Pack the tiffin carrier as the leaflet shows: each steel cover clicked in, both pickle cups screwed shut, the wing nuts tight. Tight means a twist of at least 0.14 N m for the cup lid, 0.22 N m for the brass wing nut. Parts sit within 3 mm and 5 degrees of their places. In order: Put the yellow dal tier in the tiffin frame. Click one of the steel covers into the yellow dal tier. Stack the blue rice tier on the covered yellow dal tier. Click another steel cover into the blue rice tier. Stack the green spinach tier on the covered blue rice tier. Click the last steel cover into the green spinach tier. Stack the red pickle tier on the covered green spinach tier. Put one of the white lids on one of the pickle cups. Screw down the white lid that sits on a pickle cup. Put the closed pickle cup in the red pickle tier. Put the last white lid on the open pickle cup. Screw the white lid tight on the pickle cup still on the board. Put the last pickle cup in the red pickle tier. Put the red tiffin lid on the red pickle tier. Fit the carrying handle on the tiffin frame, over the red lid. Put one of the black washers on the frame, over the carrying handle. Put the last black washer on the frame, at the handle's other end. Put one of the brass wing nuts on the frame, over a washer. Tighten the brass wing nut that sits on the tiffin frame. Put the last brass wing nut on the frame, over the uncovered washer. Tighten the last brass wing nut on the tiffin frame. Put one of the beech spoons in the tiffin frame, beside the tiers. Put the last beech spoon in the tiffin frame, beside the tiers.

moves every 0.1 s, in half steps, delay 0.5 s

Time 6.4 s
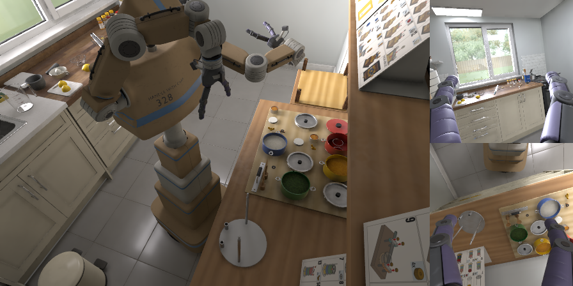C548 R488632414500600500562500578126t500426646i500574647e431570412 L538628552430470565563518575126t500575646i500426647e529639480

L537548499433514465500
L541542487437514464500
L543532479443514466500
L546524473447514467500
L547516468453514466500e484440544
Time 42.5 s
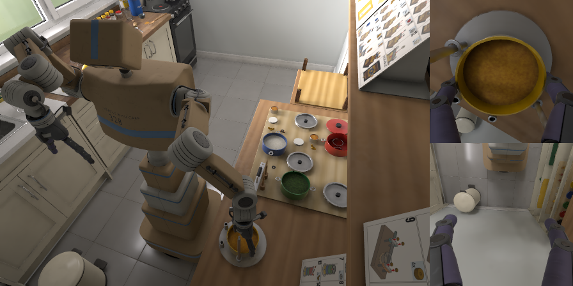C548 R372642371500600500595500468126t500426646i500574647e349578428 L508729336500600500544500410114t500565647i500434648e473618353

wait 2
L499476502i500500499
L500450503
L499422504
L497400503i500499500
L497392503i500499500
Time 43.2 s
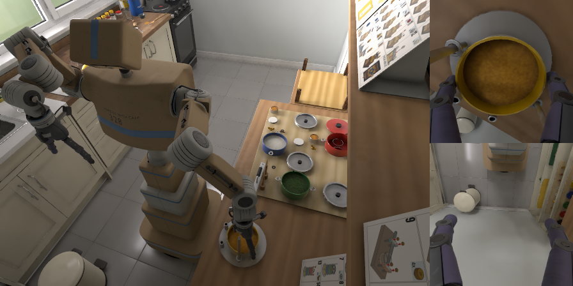C548 R373642371500600500595500468126t500426646i500574647e349578428 L508729336500600500544500410126t500574646i500427647e473618353

L497390503
L500390503
L500390503e497438544
L500390503e500440547
L497394503
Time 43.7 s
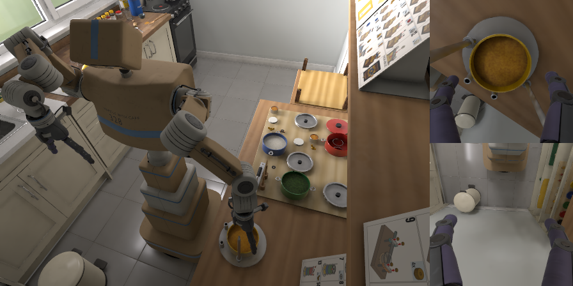C548 R372642371500600500595500468126t500426646i500574647e349578428 L508711336500600499544499410126t500574646i500427647e470607357

L497410503
L499436504
L499462502
hold
hold
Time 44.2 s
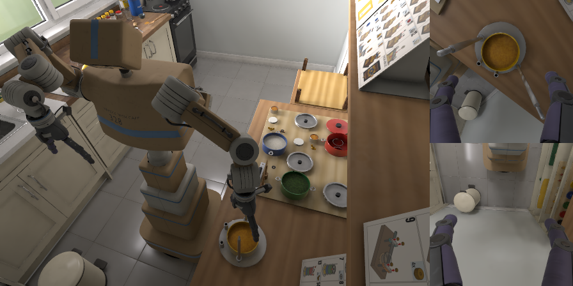C548 R373642371500600500595500468126t500426646i500574647e349578428 L508683336500600499544499410126t500574646i500427647e467590369

L499498504
hold
hold
hold
hold
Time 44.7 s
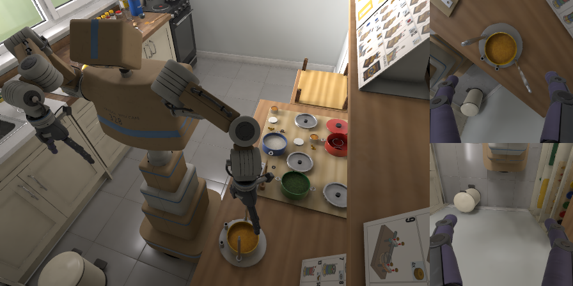C548 R373642371500600500595500468126t500426646i500574647e349578428 L508672336500600500544500410126t500574646i500427647e467583375

hold
L522498518t500491500i500509500
L551496532t500489500i500512500
L577496545500502500500t500489499i500511499
L593496550t500492499i500510499
L599496556t500494500i500511500
L599500556501502498500t500495500i500513500
L593514553t500494500i500513500
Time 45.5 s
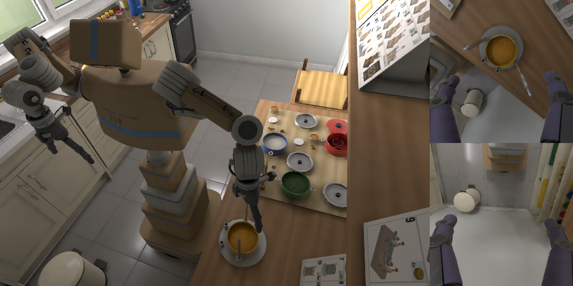C548 R372642371500600500595500468126t500426646i500574647e349578428 L511672338500600500544500410121t500569647i500432647e468583375

L589534549t500493500i500512500
L577558542498502499500t500492500i500512500
L565578538t500492500i500512500
L556586533500502497500t500492500i500512500
L553590530500502497500t500492500i500512500e564558491
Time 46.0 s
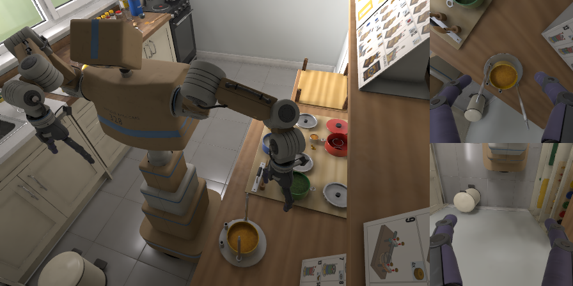C548 R373642372500600500595500468126t500426646i500574647e349578428 L536672351500600500542500409091t500557646i500449647e484584376

L553590530t500492500i500511500
L554590532498502499500t500490500i500505500
L559586535t500488500i500505500
L566578536498502499500t500488500i500502500
L575556541t500498500
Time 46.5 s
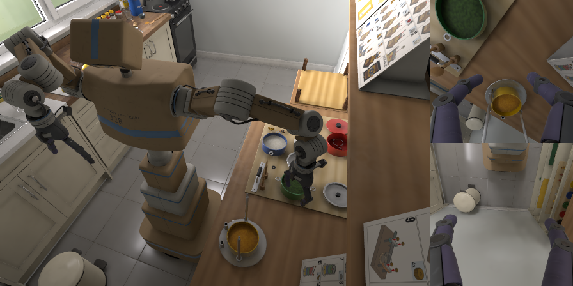C548 R373642371500600500595500468126t500426646i500574647e349578428 L555691360500600500540501408062t500545646i500467647e502595373

L586534547500502497500t500494498i500511497
L595518552t500495500i500501500
L596510550497502497500t500491498i500509497
L575504541t500498501i500495502
L550502531i500496501
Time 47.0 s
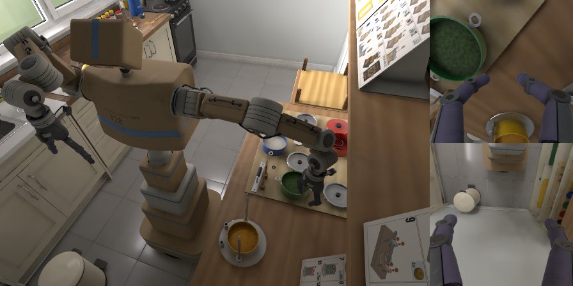C548 R373642371500600500595500468126t500426646i500574647e349578428 L572714369499600501539501408037t500529646i500475646e521613376

L527500517500500497500
hold
hold
hold
hold
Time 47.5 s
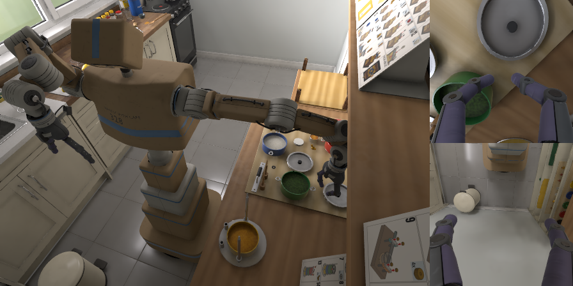C548 R373642372500600500595500468126t500426646i500574647e349578428 L594719381499600500537500407026t500523645i500480646e539630396

B499504500
B496513500
B492523501
B490529501
B490531501
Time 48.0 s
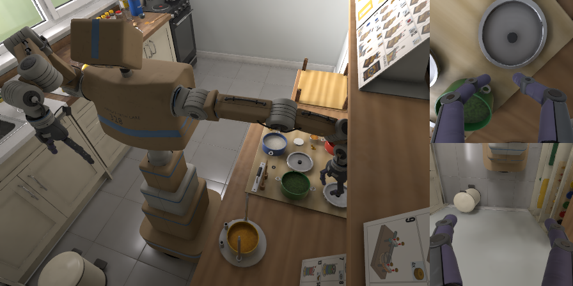C548 R372642371500600500595500468126t500426646i500574647e349578427 L597720382500600500537500407032t500525646i500476646e541635401

B492525500
B495515500
hold
hold
hold
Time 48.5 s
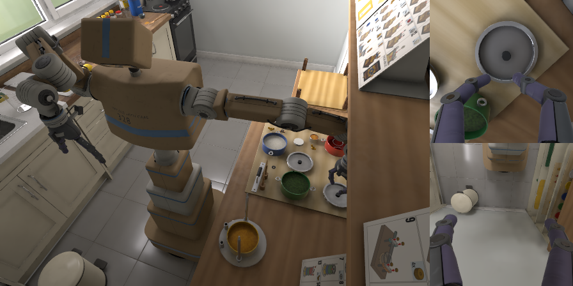C548 R384642371500600500595500469126t500426646i500574647e358578427 L608720382500600500537500407032t500525646i500476646e550635401

hold
hold
hold
hold
hold
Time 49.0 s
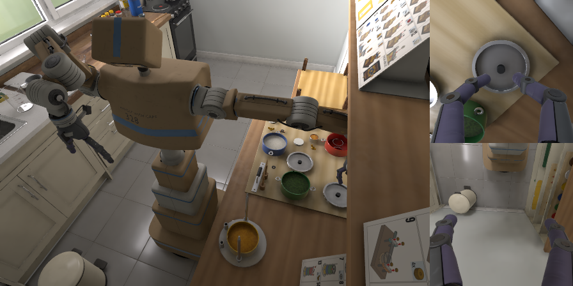C548 R388642371500600500595500468126t500426646i500574647e364578427 L613719382501600500537500407032t500525646i500476646e558634401

L487516500e501514493
L483538499e496516486
L484550500
L489548501
L495536503
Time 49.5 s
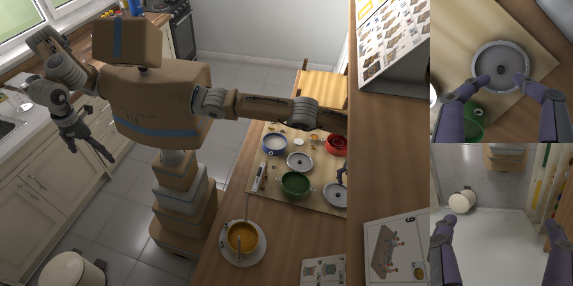C548 R389642371500600500595500469126t500426646i500574647e365578427 L614720382500600500537500407032t500525646i500476646e558635401

L496522505
R499498504 L496506505
hold
L497496503500502500500
Lt500494500i500506500
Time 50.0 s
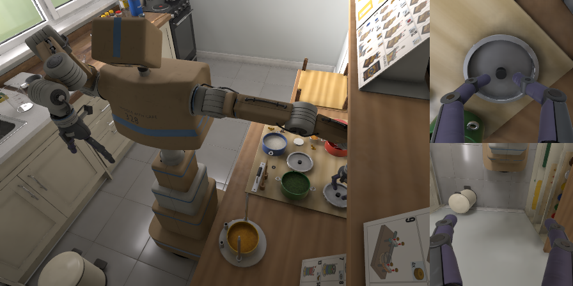C548 R389642371500600500595500469126t500426646i500574647e365578427 L611731381500600500538500407032t500525646i500476646e557638399

Lt500488500i500512500
Lt500488500
Lt500495499i500505499
Lt500495496i500510495
Lt500491494i500517491
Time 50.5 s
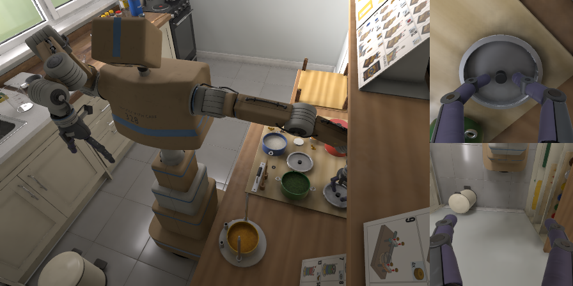C548 R389642371500600500595500469126t500426646i500574647e365578427 L611733381500600500537500407031t500524646i500476646e557639399

Lt500489495i500517492
Lt500488495i500517493
hold
hold
hold
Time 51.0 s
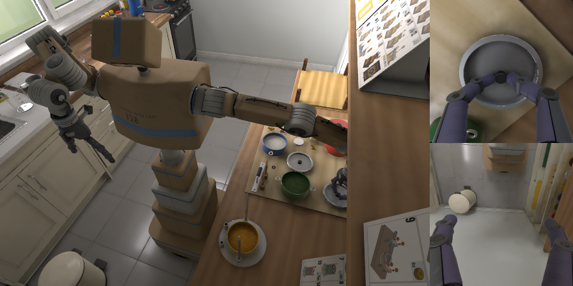C548 R389642371500600500595500469126t500426646i500574647e365578427 L611733381500600500537500407014t500515645i500485646e557640399

hold
L496492505
L495490506
hold
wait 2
L490470500
